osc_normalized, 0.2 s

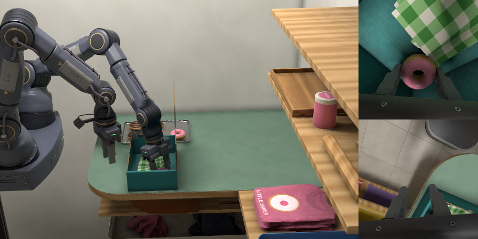R 387 -200 183, 0 0 -100, -50 87 0, 35. L 553 -71 33, 18 -16 -97, 67 74 0, 55. Base. Camera 605 -1617 1000, 1 90 -44, 100 -2 -2

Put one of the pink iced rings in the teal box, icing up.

[0.000, 0.000, 0.000, 0.000, 0.000, 0.000, 0.36, 0.002, 0.001, -0.042, 0.003, 0.003, -0.002, -0.28, 0.000, 0.000, 0.000]
